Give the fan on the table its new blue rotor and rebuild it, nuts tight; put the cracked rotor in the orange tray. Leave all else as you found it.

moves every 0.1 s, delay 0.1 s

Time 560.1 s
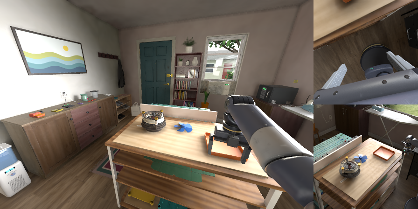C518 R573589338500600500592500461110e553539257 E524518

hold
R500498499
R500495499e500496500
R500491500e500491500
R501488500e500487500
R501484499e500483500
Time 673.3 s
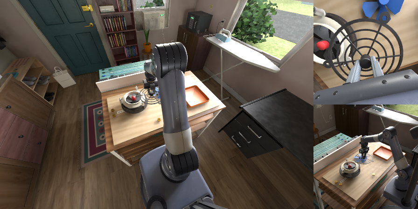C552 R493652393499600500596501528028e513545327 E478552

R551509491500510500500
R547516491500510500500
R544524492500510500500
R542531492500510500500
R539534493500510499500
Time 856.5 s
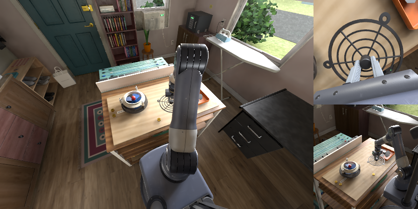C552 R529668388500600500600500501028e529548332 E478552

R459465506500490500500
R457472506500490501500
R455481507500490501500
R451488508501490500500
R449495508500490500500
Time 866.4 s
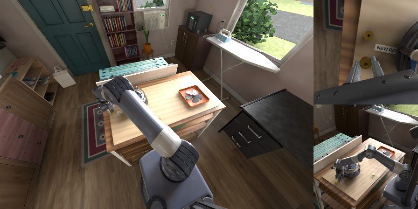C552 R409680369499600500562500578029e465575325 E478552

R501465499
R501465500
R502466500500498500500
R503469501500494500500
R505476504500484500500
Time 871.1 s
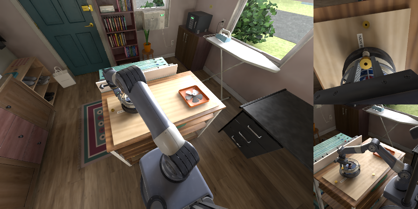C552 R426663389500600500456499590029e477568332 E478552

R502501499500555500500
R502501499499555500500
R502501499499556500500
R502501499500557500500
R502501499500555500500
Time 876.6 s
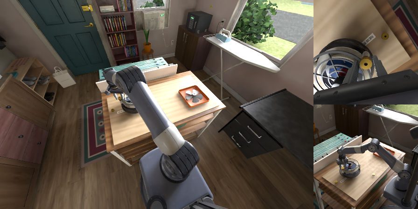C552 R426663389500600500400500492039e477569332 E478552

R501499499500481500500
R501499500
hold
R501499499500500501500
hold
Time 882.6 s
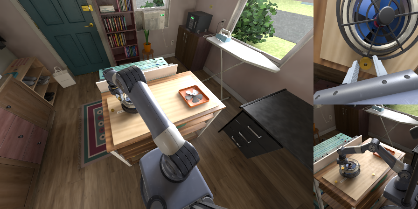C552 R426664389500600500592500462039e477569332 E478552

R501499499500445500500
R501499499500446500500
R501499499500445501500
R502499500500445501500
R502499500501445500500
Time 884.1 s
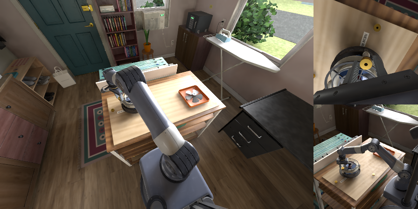C552 R426664389500600500409500541039e477569332 E478552

R502499500500446500500
R501499500500447500500
R501499499501460501500
R501499499500480501500
R501498499500495500500
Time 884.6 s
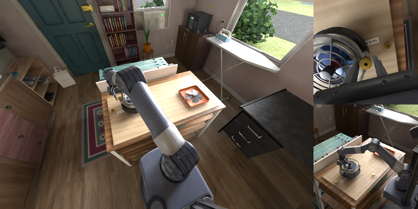C552 R426664389500600500410500457039e477569332 E478552

R501499500
hold
R502499499500500500492
hold
hold
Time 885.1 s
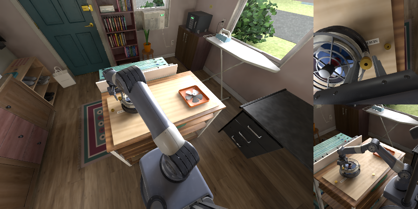C552 R426664389500600500410500456036e477569332 E478552

R501499500500500500492
hold
hold
R501499500500512500500
R501499500500533500492
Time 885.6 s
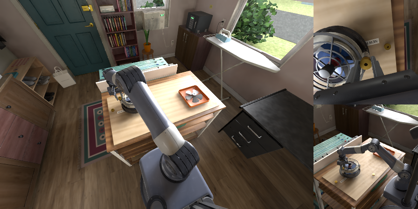C552 R426664389500600500409500458029e477569332 E478552

R501499500500548500500
R502499500500553500500
R502499500500554500500
R502499500500555500500
R502499500500555500500
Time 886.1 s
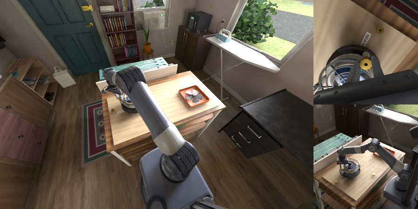C552 R426664389500600500411500545029e477569332 E478552

R502499500500556500500
R502499500500555500500
R503499500500556500500
R503499499500557500500
R503499499500555500500
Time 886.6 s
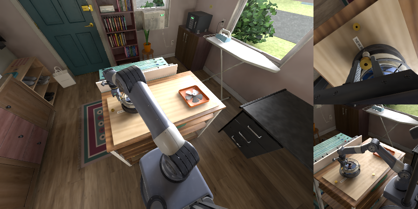C552 R426664389499600500493500600029e477569332 E478552

R503499499500556500500
R503499499499555500500
R503499499499556500500
R503499499499556500500
R502499498499556500500
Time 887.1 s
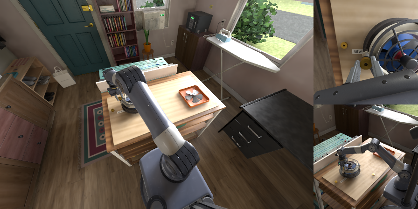C552 R426664389500600501582500557029e477569332 E478552

R502499498499556500500
R502499498499556500500
R502499498499556500500
R502499498499555500500
R502499498499556500500
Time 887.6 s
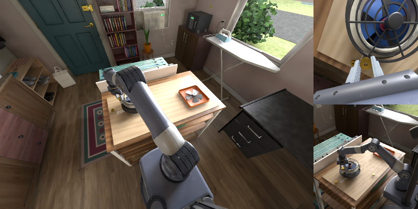C552 R426664389500600501591500458029e477569332 E478552

R501499498499556500500
R501499498500556500500
R501499499500555500500
R501499499500555500500
R501499499500555500500
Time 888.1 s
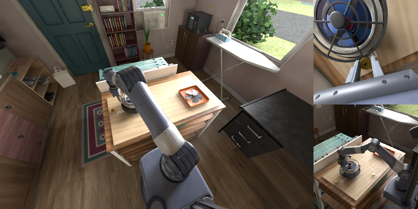C552 R426664389500600500509500400029e477569332 E478552

R501499499500553500500
R501499499500541500500
R501499499500519501500
hold
hold
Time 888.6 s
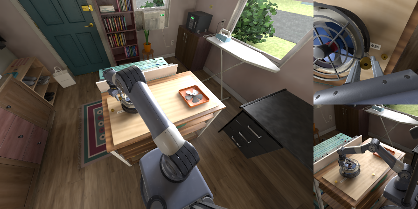C552 R426664389500600500444500417029e477569332 E478552

R501499500500500500510
hold
hold
hold
R501499499500496501500
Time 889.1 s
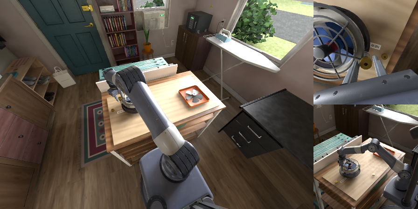C552 R426664389500600500444500417039e477569332 E478552

R501499499500480500500
R501499499500462500500
R501499499500453500500
R502499500500450500500
R501499500500450500500
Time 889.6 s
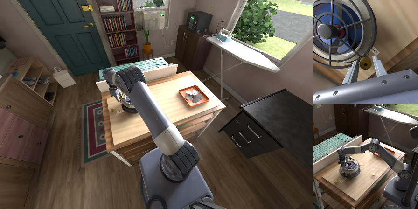C552 R426664389500600500499500400039e477569332 E478552

R501499500500450501500
R501499499500450501500
R502499499500449500500
R501499499500450500500
R501499499500449500500
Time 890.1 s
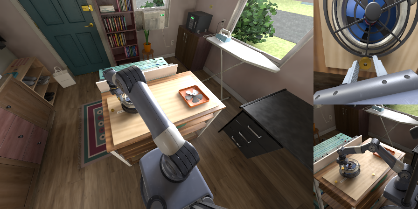C552 R426664389500600500580500441039e477569332 E478552

R501499500500450500500
R501499500500451500500
R501499499500451500500
R502499499500455500500
R501499499500473500500
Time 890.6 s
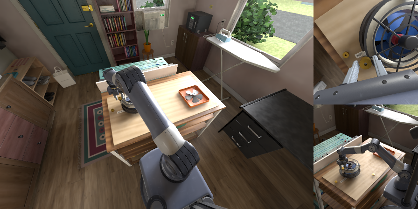C552 R426664389500600500596500529039e477569332 E478552

R501499500500490500500
hold
hold
R502499499500501501492
hold
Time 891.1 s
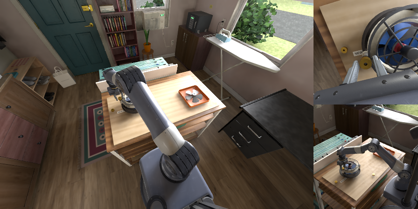C552 R426664389500600500589500545039e477569332 E478552

R501499499500500500500
R501499500500500500492
hold
hold
R501499500500503500500
R501499500500519500492
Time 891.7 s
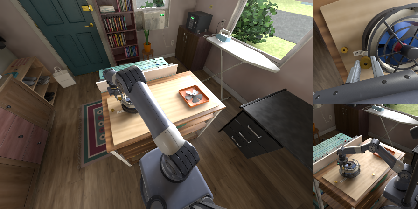C552 R426664389500600500590500544029e477569332 E478552

R501499500500537500500
R502499500500547500500
R502499500500550500500
R502499500500550500500
R502499500500549500500
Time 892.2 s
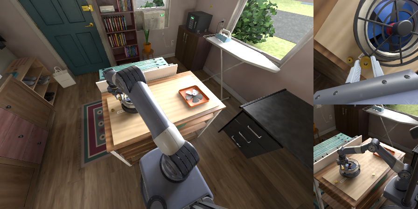C552 R426664389500600500599500490029e477569332 E478552

R502499500500550500500
R502499500500549500500
R502499500500548500500
R502499499500544500500
R502499499500537500500
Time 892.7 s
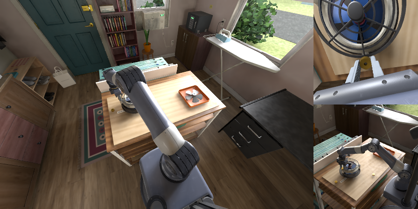C552 R426664389500600501544501410029e477569332 E478552

R503499499500531500500
R503499499499521500500
R502499499499514500500
R501499499500507500500
hold
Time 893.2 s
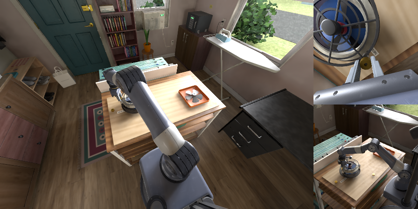C552 R426664389500600500498500400029e477569332 E478552

R501499499500501500500
hold
R501499499500501500500
R501499499500503500500
R501499499500505500500
R501499499500508500500
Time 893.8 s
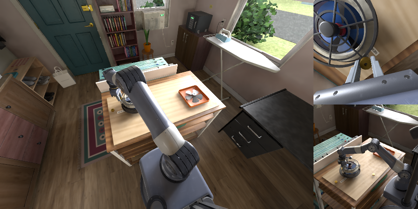C552 R426664389500600500493500400029e477569332 E478552

R501499499500509500500
R501499499500509500500
R501499499500508500500
R502499499500506500500
hold
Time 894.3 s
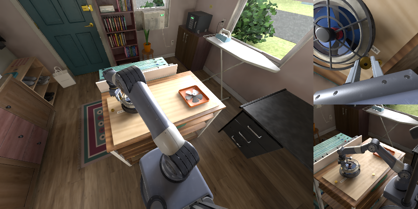C552 R426664389500600500481500402028e477569332 E478552

hold
R502499499500502500517
hold
hold
R501499500
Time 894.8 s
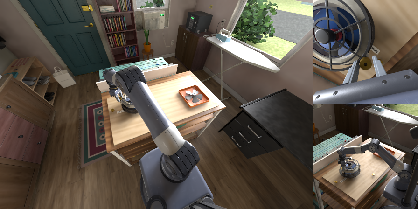C552 R426664389500600500478500402042e477569332 E478552

R501498500
R501492500
R500485499500498500500
R498481499500490500500
R495481498500480501500
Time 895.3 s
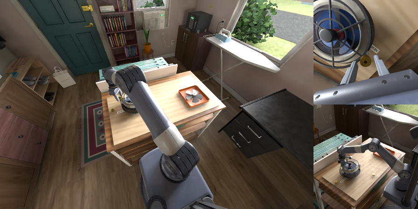C552 R426660389500600500481500402045e478568331 E478552

R491487497500468501500
R487494496500456500500
R485499495500451500500
R485499495500449500500
R486499496500449500500
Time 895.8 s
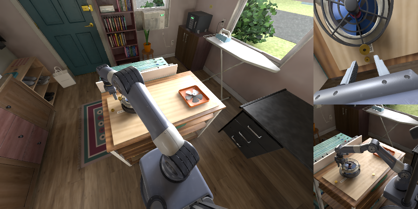C552 R419656387500600500551500414045e475569330 E478552

R485499496500448500500
R484499495500448500500
R485499495500449501500
R485499496500448501500
R485499496500447500500
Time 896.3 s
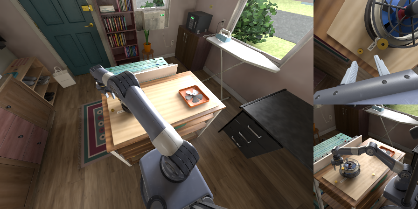C552 R411656385500600500599500483045e471573329 E478552

R486500495500449500500
R487501496500452500500
R489509497500461501500
R492519497500473501500
R497529498500486500500
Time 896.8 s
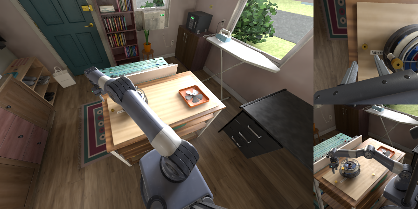C552 R403659383500600500572500570045e466580329 E478552

R500536499
R502538500
R502539499
R501538500
R501536500
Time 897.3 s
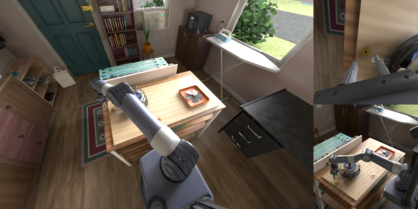C552 R402679383500600500566500575045e463589331 E478552

R501526500
R501515499
R501507499
hold
hold
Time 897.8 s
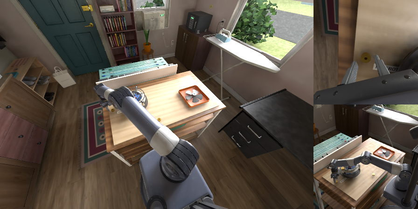C552 R402690383500600500566500575045e461597332 E478552

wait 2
R502503500
R502507499
R501511499
R501513499
R501512500
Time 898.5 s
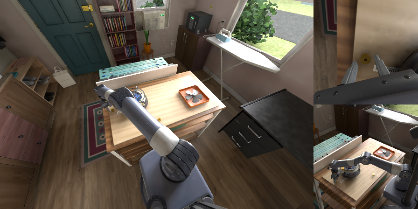C552 R402693383500600500566500575045e461599333 E478552

R501507500
R501503499
R501500499
hold
R501499500500499500492
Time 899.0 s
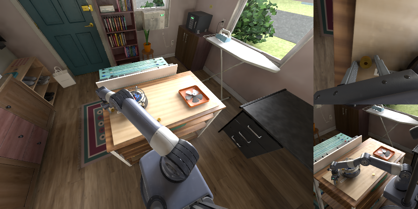C552 R402697383500600500566500575045e460601333 E478552

hold
R501499500500500500492
hold
R502499499500500501492
hold
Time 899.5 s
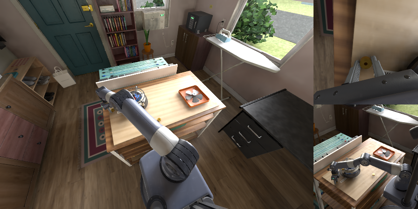C552 R402697383500600500565500576029e460602333 E478552

R501498499500500500492
hold
R501499500501500500492
hold
hold
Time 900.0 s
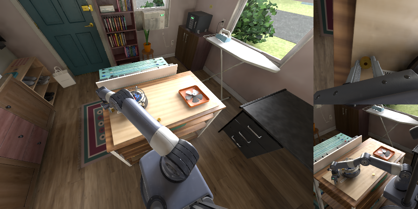C552 R402697383500600500565500576028e460601333 E478552

R501491499
R501482499
R501473499
R501467500
R501464500
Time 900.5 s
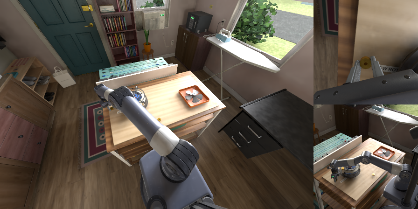C552 R402691383500600501565500576028e461596332 E478552

R501464500
R502464499
R502464499
R501464499
R501464500
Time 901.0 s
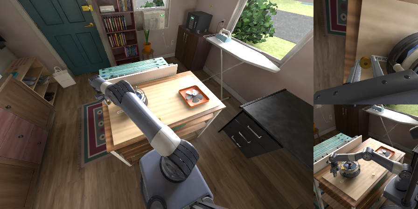C552 R402670383500600501565500576028e464586330 E478552

R504467502499497500500
R508470505499491500500
R518479513500478500500
R528488521500464500500
R535494527500454500500
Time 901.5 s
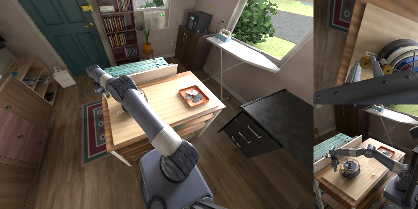C552 R407655387500600500545500589028e467579330 E478552

R538498529500451500500
R539499530501448500500
R540499531501447501500
R540498531500447500500
R539499530500448500500
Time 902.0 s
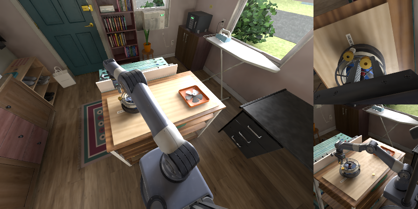C552 R427655404499600500454500589028e478577338 E478552

R540499531500446500500
R540499531501446500500
R539499529501448500500
R535499527500453500500
R527499521500464500500
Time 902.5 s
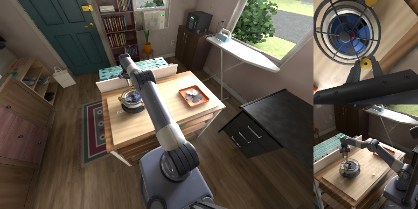C552 R448654421500600500401500512028e487581347 E478552

R518499513500476500500
R509498505501488500500
hold
hold
hold
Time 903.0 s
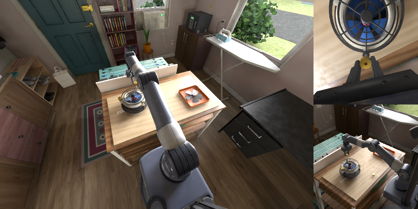C552 R454654426500600500402500482028e491585350 E478552

R501502499
R501505499
R501509499
R500511499
R500512499500500501500
R501512499
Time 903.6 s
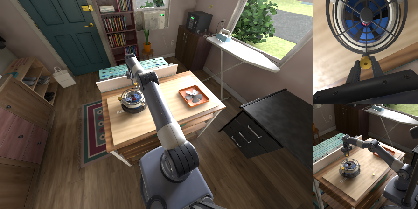C552 R454658426500600500402500482028e491587351 E478552

R502510499
R501507499
R501503499
hold
hold
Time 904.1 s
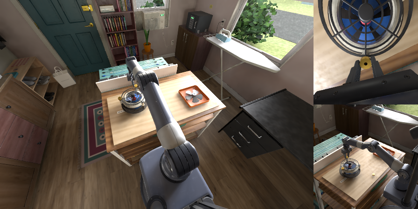C552 R454663426500600501402500482028e491588351 E478552

R502501499499505500500
R502501499499513500500
R502501499500525500500
R502501499500536500500
R502501499499547500500
